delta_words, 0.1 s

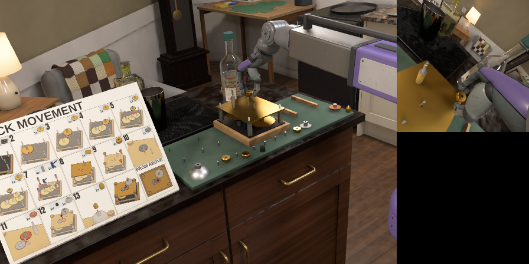R 108 497 1245, 1 100 0, -65 1 76, 29, tips 15 25 122, 23 70 123, 6 70 122, -9 31 78, -18 32 70. Base. Camera 599, -5 45 89, 99 12 0

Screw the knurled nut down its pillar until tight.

R left 1 up 1 away 1 ccw 30 tipleft 1 close 7t499504500i500497500m500496500r500500500l501500500 B500500500
